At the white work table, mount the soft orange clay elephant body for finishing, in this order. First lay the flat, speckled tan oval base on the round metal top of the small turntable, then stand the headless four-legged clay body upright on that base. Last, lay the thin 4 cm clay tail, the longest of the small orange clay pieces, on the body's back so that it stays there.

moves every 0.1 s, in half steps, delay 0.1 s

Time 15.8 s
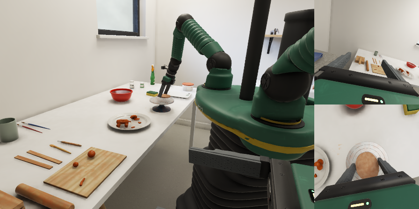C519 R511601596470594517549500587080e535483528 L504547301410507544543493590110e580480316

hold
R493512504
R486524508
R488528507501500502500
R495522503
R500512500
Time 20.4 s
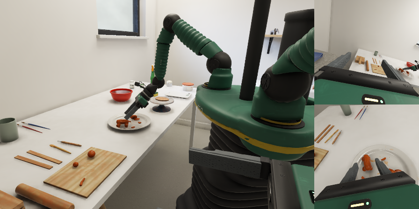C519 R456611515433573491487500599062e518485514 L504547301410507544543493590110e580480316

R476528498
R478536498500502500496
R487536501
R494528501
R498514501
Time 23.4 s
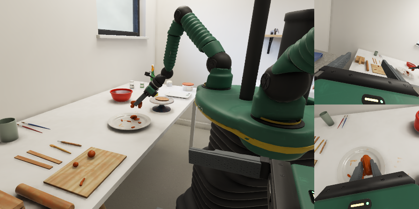C519 R471598542432573509513500599027e535474519 L504547301410507544544493590110e580480316

R570474592500522500500
R570476592500522500500
R570478592500520500500
R573482592500520500500
R574486591500520500500
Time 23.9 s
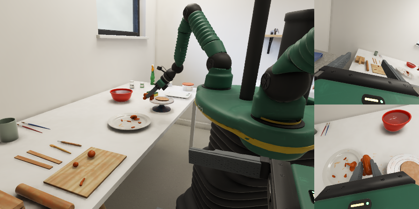C519 R488593564435573520530500595027e544472522 L504547301410507544544493590110e580480316

R573492590500520500500
R571498589500520500500
R563506579501516502500
R554514568503512501500
R540516551502508499500
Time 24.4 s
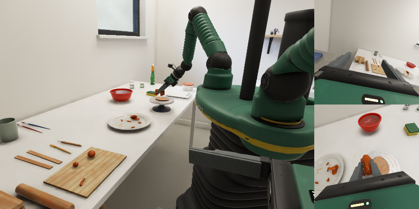C519 R507593589439573531546501589027e552476530 L504547301410507544544493590110e580480316

R526512534500506500500
R513504515
hold
hold
hold
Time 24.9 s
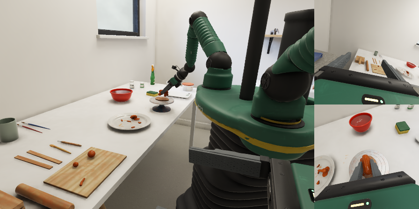C519 R512596595440573533549500587027e553479533 L504547301410507544543493590110e580480316

hold
hold
hold
R499496498
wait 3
R490510503
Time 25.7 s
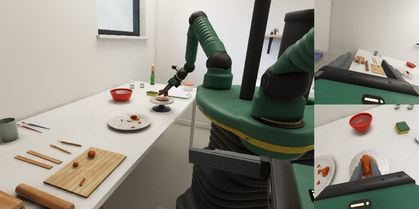C519 R512596595441573534550500587027e553478532 L504547301410507544543493590110e580480316

R482524508
R483530507e495524516
R493524504502500499500e499518514
R498512501
R502502499500500500520
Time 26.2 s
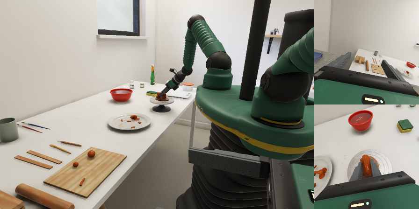C519 R508602596441573534549500587027e551483536 L504547301410507544544493590110e580480316

hold
hold
hold
hold
hold
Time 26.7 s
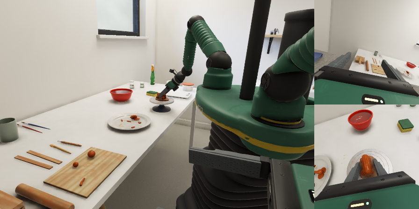C519 R508602596441573534549500587047e552483536 L504547301410507544543493590110e580480316

R507474496
R511448491
R512426477500496500500
R506422458500492500500
R485444428500484500500
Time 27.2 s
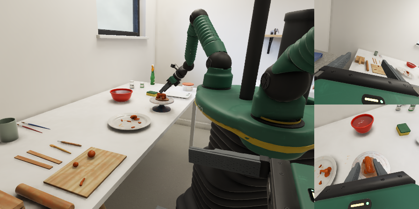C519 R510591593440573533548500588047e553476531 L504547301410507544543493590110e580480316

R462474404500476500500
R449492393498472501500
R447498390498470501500
R449502389498470501500
R451506388498468501500
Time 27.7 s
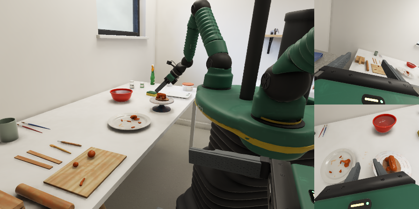C519 R500586567435573520528499596047e553467520 L504547301410507544543493590110e580480316

R451510388498466501500
R452514390498464501497
R454516390498464501500
R454516390500462500500
R456516389500462500500
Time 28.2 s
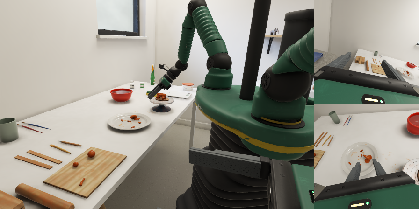C519 R487589538431573499498500600044e547466516 L504547301410507544543493590110e580480316

R456516389498464501500
R459516390498464501500
R459516390498464501500e467516498
R460516392498464501500
R460516392498464501497
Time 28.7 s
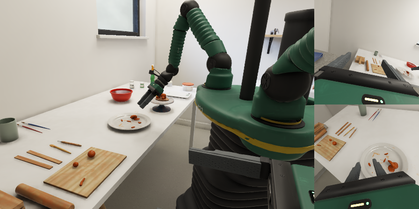C519 R474595506436573474462500593044e536470515 L504547301410507544543493590110e580480316

R462516391498464501500
R462514391499466503500
R463514393501466502500
R464516392500464500500
R464514392500464500500
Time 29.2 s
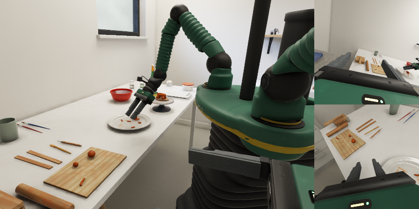C519 R464600476448572455434500575041e523476510 L504547301410507544543493590110e580480316

R463514393498466501500
R463514394498466501500
R465516393500464500497
R465514393500464500500
R466514395500466500500
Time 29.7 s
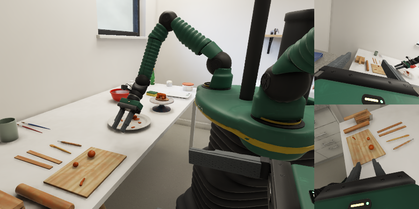C519 R455604450464572441415500553038e512483503 L504547301410507544543493590110e580480316

R466516395498468501500
R464518396499468503500
R465518398499468503500
R465518398500468500500
R465522398500470500500
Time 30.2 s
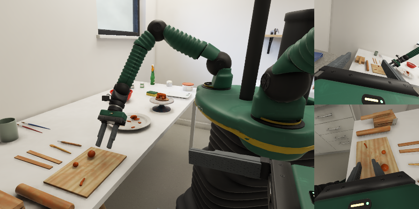C519 R445610422483571432403500524038e499495486 L504547301410507544543493590110e580480316

R466524400498474501500
R469524412499478503500
R472524426499484503500
R480518445499490503500
R487512464498494501500
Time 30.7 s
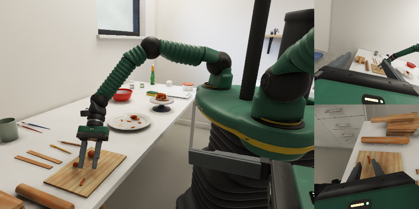C519 R437617398498572430400501503038e493513465 L504548301410507544543493590110e580480316

R494504485
hold
hold
hold
R501496502
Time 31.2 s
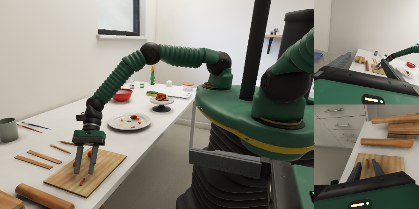C519 R436618395500571430400500501038e492518462 L504547301410507544543493590110e580479316

hold
R501496502
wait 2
R500500496501500502497
R498504488501502502496
R496512481
R498516480500504500497
R498518485
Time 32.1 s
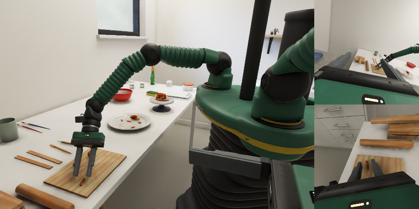C519 R435620392498571430400500502034e492520460 L504547301410507544543493590110e580480316

R501516490500502500497
R501508497
R501500502498500501497
R502498503
R502498503500500500497
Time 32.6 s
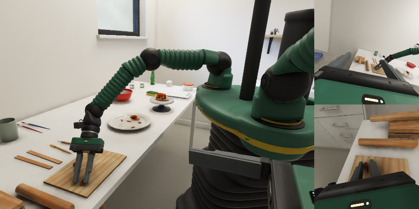C519 R435623389497571430400500503025e492524459 L504547301410507544543493590110e580479316

hold
hold
R501498502500500500485
hold
hold
